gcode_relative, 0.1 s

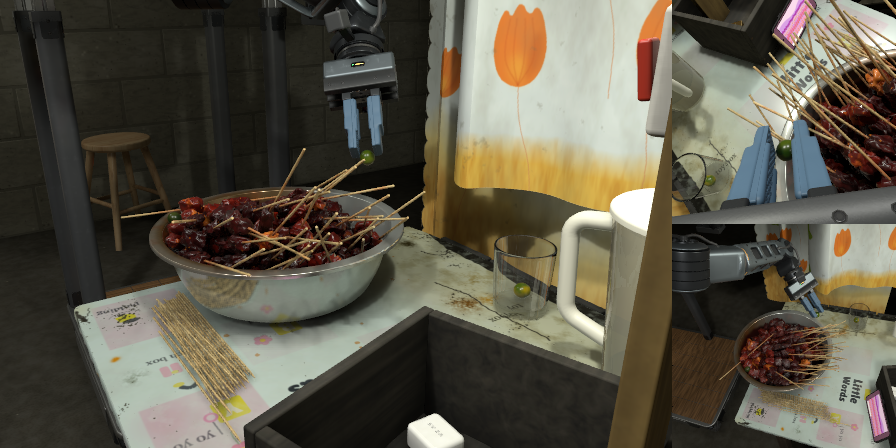R 855 6 225, 61 -34 -72, -60 -78 -14, 18. Camera 1474 -416 393, -80 49 -35, 52 85 -1

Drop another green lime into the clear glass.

G91 G1 X6.8 Y7.3 Z-0.9 A-0.3 B-0.2 C3.9 S16.5
